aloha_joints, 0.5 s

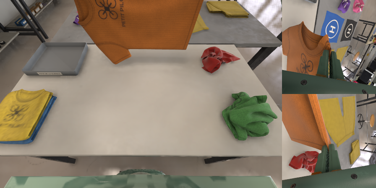R joints 93 28 -46 82 84 -116 -16, 687 -221 390, 71 0 -70, 70 -1 71, 3. L joints 104 34 -64 81 90 -103 -16, 689 225 391, 70 0 -71, 71 1 70, 5. Torso joints 289. Base. Head 0 56. Camera 157 0 512, 56 0 -83, 0 -100 0
[1.813, 0.589, -1.121, 1.413, 1.571, -1.806, -0.285, 0.04, 1.631, 0.485, -0.801, 1.431, 1.459, -2.022, -0.287, 0.03, 0.289, 0.000, 0.000, 0.000, -0.001, 0.978]

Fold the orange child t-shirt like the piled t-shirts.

[1.769, 0.656, -1.139, 1.545, 1.605, -1.833, -0.202, 0.06, 1.569, 0.546, -0.818, 1.566, 1.519, -2.069, -0.197, 0.00, 0.289, 0.000, 0.000, 0.000, -0.001, 0.979]
